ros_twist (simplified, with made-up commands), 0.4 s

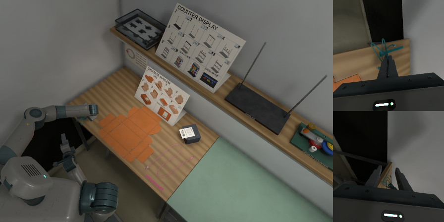R 552 147 888, 85 42 -33, 29 16 94, 50. L 766 62 877, 38 44 -81, 53 62 58, 3. Base. Camera -154 -392 2308, 57 -10 -82, -1 -99 11

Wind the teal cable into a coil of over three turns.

right_twist: {linear: {x: -0.001, y: -0.002, z: 0.001}, angular: {x: 0.00, y: 0.00, z: 0.00}}
right_gripper: {position: 0.050}
left_twist: {linear: {x: -0.034, y: -0.066, z: 0.000}, angular: {x: 0.27, y: -0.24, z: 0.00}}
left_gripper: {position: 0.000}
cmd_vel: {linear: {x: 0.000, y: 0.000}, angular: {z: 0.000}}
